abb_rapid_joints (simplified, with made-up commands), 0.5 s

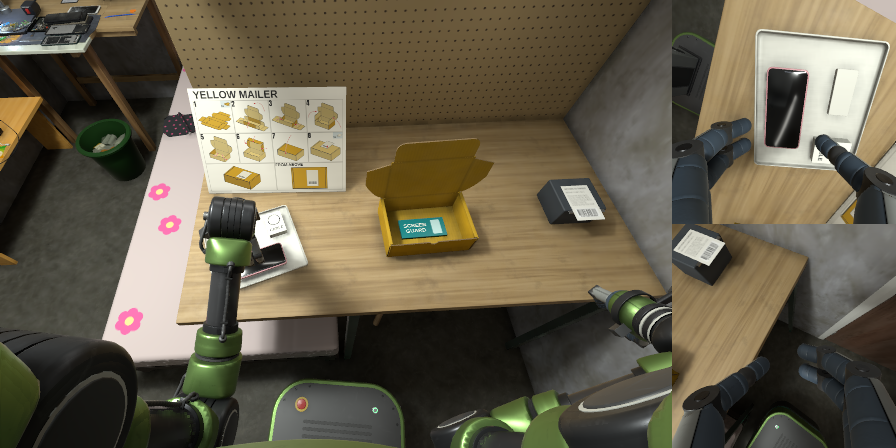R joints 66 -8 136 48 -105 87, 320 -518 192, 31 -38 -87, -78 -63 0, 30, tips 0 -24 145, 12 22 146, -12 23 146. L joints -2 -7 126 -17 -83 -156, 457 237 113, 0 0 -100, 91 42 0, 67, tips 0 42 145, 12 -42 146, -12 -42 146. Torso joints 639. Base. Camera 100 4 829, 51 4 -86, 7 -100 0
T_ROB_R: MoveAbsJ [65.7,-7.6,136.0,47.7,-104.8,87.4], v10, fine, tool0;
T_ROB_R: g_MoveTo 29.5;
T_ROB_R: Set_thumb [0.0,-24.0,145.2];
T_ROB_R: Set_index [11.5,22.5,146.3];
T_ROB_R: Set_middle [-11.5,22.7,146.2];
T_ROB_L: MoveAbsJ [-2.4,-6.6,125.6,-17.4,-82.8,-156.0], v10, fine, tool0;
T_ROB_L: g_MoveTo 66.8;
T_ROB_L: Set_thumb [0.0,41.8,144.8];
T_ROB_L: Set_index [11.5,-42.1,146.3];
T_ROB_L: Set_middle [-11.5,-42.2,146.4];
Set_torso [638.7];
Set_base [0.0,0.0,0.0];

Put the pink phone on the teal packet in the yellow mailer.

T_ROB_R: g_MoveTo 29.6;
T_ROB_R: Set_index [11.5,22.6,146.2];
T_ROB_R: Set_middle [-11.5,22.8,146.2];
T_ROB_L: MoveAbsJ [-2.1,-10.2,116.1,-18.5,-70.3,-151.8], v150, fine, tool0;
T_ROB_L: g_MoveTo 76.6;
T_ROB_L: Set_thumb [0.0,47.8,144.8];
T_ROB_L: Set_index [11.5,-46.1,146.3];
T_ROB_L: Set_middle [-11.5,-46.2,146.3];
Set_base [-0.2,0.2,0.0];
